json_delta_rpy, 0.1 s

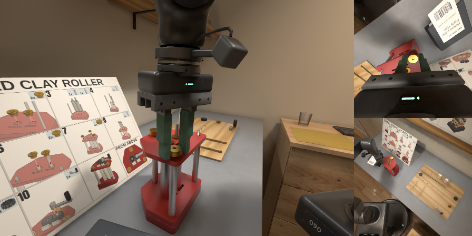R 512 -91 169, 1 0 -100, 87 49 1, 32. Base. Camera 561 150 291, -20 -94 -28, -98 19 4

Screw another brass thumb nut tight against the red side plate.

{"arm": {"position": {"x": -0.3, "y": -0.3, "z": -0.6}, "rotation": {"roll": 0.1, "pitch": 0.2, "yaw": 5.2}, "grip": 0.00}}
